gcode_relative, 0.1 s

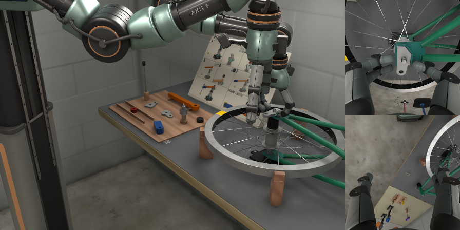R 619 -137 1159, 0 0 -100, 0 100 0, 126, tips 0 -75 146, 12 74 147, -12 74 147. L 637 211 973, 1 1 -100, 82 -58 0, 35, tips 0 28 130, 12 -24 131, -12 -26 131. Base. Camera 681 -831 1461, -29 85 -44, 95 32 -2

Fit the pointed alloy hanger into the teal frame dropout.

T2 G91 G1 X0.0 Y0.0 Z0.0 A0.0 B0.0 C0.0 S36.1
T2 M100 (thumb) 0.0 -1.7 -0.2
